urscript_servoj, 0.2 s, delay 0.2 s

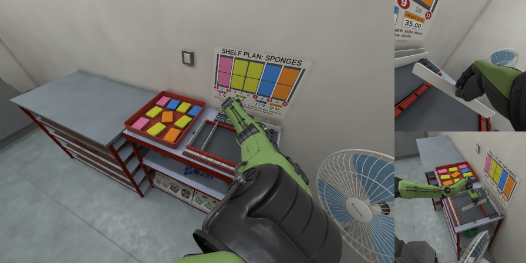R joints 26 53 39 -107 113, 254 -700 106, -26 -8 -96, -88 -40 27, 0, tips 15 40 124, 23 53 125, 6 53 126, -10 43 55. Torso joints 814. Base. Head -49 46. Camera 103 -61 716, 46 -52 -72, -75 -66 0
servoj([0.4481, 0.9196, 0.6839, -1.8618, 1.9654])
rq_move(255)
set_thumb([0.015, 0.040, 0.124])
set_index([0.023, 0.053, 0.125])
set_middle([0.006, 0.053, 0.126])
set_ring([-0.010, 0.043, 0.055])
set_torso([0.814])
set_base([0.000, 0.000, 0.0000])
set_head([-0.8508, 0.7982])

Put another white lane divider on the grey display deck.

servoj([0.5669, 0.8245, 0.6749, -1.9823, 2.0985])
set_thumb([0.015, 0.054, 0.118])
set_index([0.022, 0.047, 0.123])
set_middle([0.006, 0.047, 0.123])
set_ring([-0.010, 0.042, 0.056])
set_base([0.000, 0.000, 0.0001])
set_head([-0.8498, 0.7982])
